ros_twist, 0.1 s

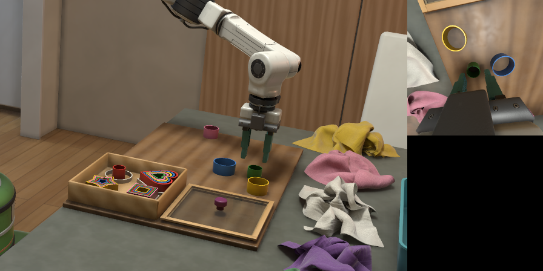R 886 48 74, -1 0 -100, -98 -18 1, 43. Base. Camera 1384 -1466 643, -37 87 -32, 90 42 11

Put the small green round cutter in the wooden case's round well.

twist: {linear: {x: -0.004, y: 0.005, z: -0.015}, angular: {x: 0.00, y: 0.00, z: 0.00}}
gripper: {position: 0.043}
cmd_vel: {linear: {x: 0.000, y: 0.000}, angular: {z: 0.00}}
